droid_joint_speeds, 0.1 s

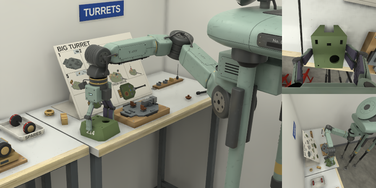R joints 20 106 -84 110 -73 89 76, 589 275 37, 0 0 -100, 26 -97 0, 93. Torso joints 591. Base. Camera -461 989 612, 71 -61 -34, -65 -76 2

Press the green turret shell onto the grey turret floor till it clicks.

[0.07, 0.13, 0.09, -0.04, 0.16, 0.05, 0.38, 0.30, 0.000, 0.000, 0.000, 0.00]
